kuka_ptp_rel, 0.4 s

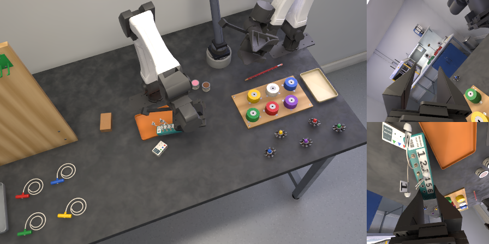R joints 5 -8 115 70 72 -62, 287 -267 903, 2 31 -95, -92 37 10, 29. L joints 86 -7 162 -88 155 92, 218 -6 1049, 93 -32 17, 1 -44 -90, 52. Camera 802 -421 1863, -48 14 -87, 38 92 -6

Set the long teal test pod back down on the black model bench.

R: PTP_REL {A1 19.65, A2 6.72, A3 3.26, A4 -7.93, A5 14.17, A6 -0.63}
R: GRIP(19.0)
